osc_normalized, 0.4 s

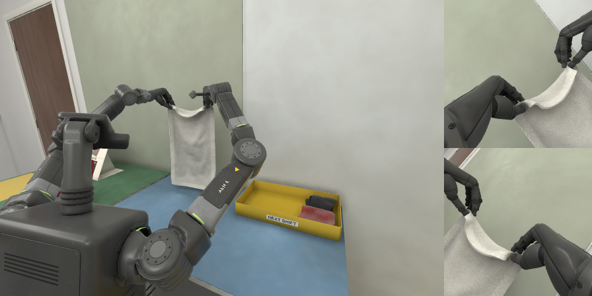R 725 -102 461, 63 37 -68, 58 35 73, 2, tips 14 35 125, 22 51 126, 4 54 127, -13 47 122, -27 49 109. L 714 81 460, 67 -28 -68, -63 26 -73, 3, tips 16 -36 126, 22 -54 127, 3 -53 127, -12 -47 122, -27 -49 109. Base. Camera -219 -439 523, 93 26 -27, 26 -96 -3

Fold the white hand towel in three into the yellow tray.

[0.171, -0.011, 0.269, 0.083, -0.117, -0.116, 1.00, 0.000, 0.000, 0.000, 0.000, 0.000, 0.000, 0.000, 0.000, 0.000, 0.000, 0.000, 0.000, 0.000, 0.000, 0.000, 0.226, -0.002, 0.274, -0.049, -0.141, -0.059, 1.00, 0.000, 0.000, 0.000, 0.000, 0.000, 0.000, 0.000, 0.000, 0.000, 0.000, 0.000, 0.000, 0.000, 0.000, 0.000, 0.000, 0.000, 0.000]
